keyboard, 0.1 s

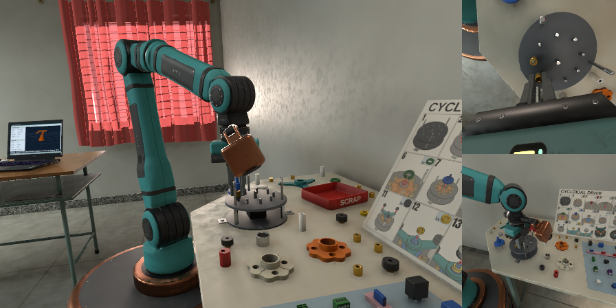R 4 203 679, 0 100 1, 100 0 -8, 13. Camera 282, -1 17 99, 100 6 0

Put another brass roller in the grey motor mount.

> f2 x13
